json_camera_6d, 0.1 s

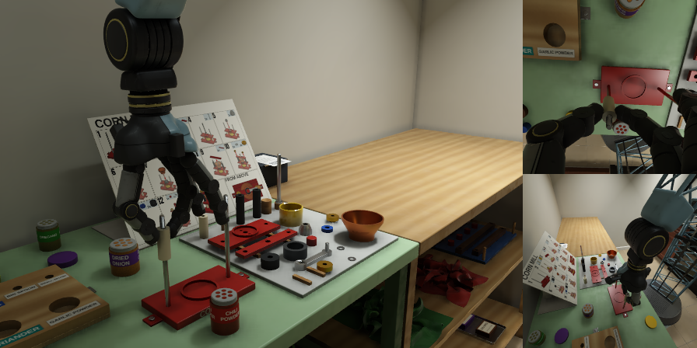R -152 81 728, 3 96 28, 69 -23 69, 13, tips 0 -20 175, 30 95 176, 0 16 177, -30 95 176. Camera 431, -1 -96 -28
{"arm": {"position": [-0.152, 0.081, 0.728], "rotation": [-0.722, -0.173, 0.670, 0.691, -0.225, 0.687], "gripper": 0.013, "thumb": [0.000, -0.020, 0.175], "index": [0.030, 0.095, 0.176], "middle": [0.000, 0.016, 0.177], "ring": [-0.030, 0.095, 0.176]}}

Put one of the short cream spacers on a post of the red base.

{"arm": {"position": [-0.151, 0.123, 0.740], "rotation": [-0.722, -0.176, 0.669, 0.691, -0.223, 0.687], "gripper": 0.000, "thumb": [0.000, -0.008, 0.170], "index": [0.030, 0.095, 0.176], "middle": [0.000, -0.004, 0.168], "ring": [-0.030, 0.095, 0.176]}}
